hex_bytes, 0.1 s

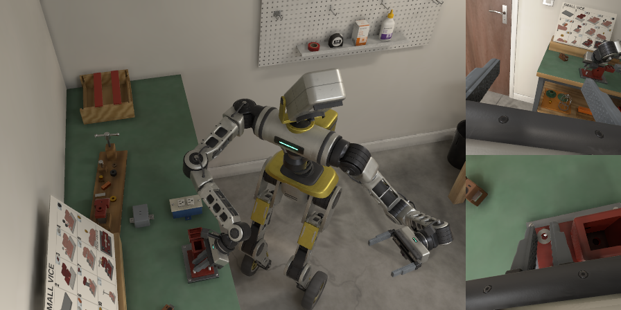R -118 1440 883, -69 71 -16, -22 0 98, 18. L 458 1247 793, -93 7 -37, -37 4 93, 110. Base. Camera 1497, 0 71 70, 100 0 0

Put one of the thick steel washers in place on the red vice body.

8187F9830800800800FFF800800800800800800000800800800
